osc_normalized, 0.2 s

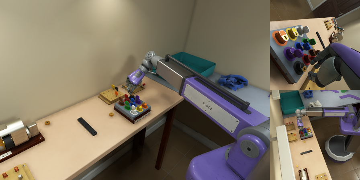R 691 197 99, 27 20 -94, -57 82 1, 16, tips 15 32 122, 23 65 123, 6 63 123, -8 29 71, -17 31 63. Base. Camera -134 577 684, 76 -37 -54, -39 -92 8

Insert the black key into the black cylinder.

[0.305, 0.137, -0.058, -0.007, -0.004, -0.094, 0.64, 0.000, 0.000, 0.000, 0.000, 0.000, 0.000, 0.000, 0.000, 0.000, -0.003, 0.005, 0.019, 0.000, 0.000, 0.006, 0.000, 0.000, 0.000]
